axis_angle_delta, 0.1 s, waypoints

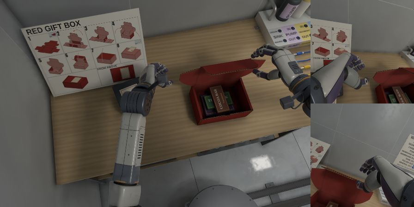R 557 -66 284, 55 30 -78, 83 -8 56, 33, tips 15 24 124, 21 71 125, 4 73 125, -13 72 121, -27 74 109. L 629 203 181, 12 -71 -70, -99 -17 0, 34, tips 15 -23 124, 21 -72 125, 4 -71 126, -13 -72 122, -27 -74 109. Base. Camera 251 338 921, 36 -9 -93, -23 -97 0

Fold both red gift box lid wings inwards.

right position: 0.9 -4.0 -0.1; rotation: 0.36 0.93 -0.05 10.6; gripper: 2.6; thumb: 0.1 0.8 -0.2; index: 0.0 -0.5 -0.1; middle: 0.0 -0.2 -0.1; ring: 0.0 0.0 0.0; little: 0.0 0.0 0.0
left position: -0.1 0.0 0.1; rotation: -0.05 -0.57 0.82 0.4; gripper: 3.4; thumb: 0.0 0.0 0.0; index: 0.0 0.0 0.0; ring: 0.0 0.0 0.0; little: 0.0 -0.1 0.0
base: 0.0 0.0 0.0
